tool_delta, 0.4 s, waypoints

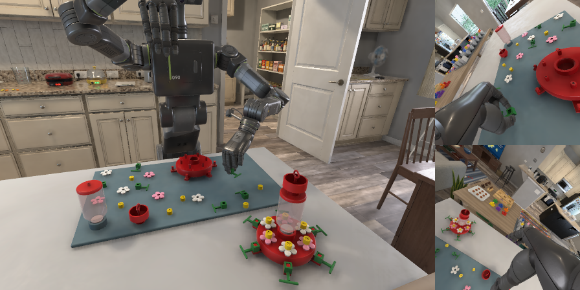R -112 7 570, 0 100 0, 31 0 -95, 96, tips 15 -12 123, 21 106 124, 4 106 125, -13 107 122, -28 104 102. L 56 393 704, 1 100 0, 67 0 74, 4, tips 15 -32 124, 16 -59 125, 7 -45 65, -10 -41 58, -21 -41 53. Base. Camera 462, 1 39 92, 100 -2 0

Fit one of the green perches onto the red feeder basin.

R500500500 L578478500500501502496t501493498i501506498m500500499r499500499l501500500 B500500500
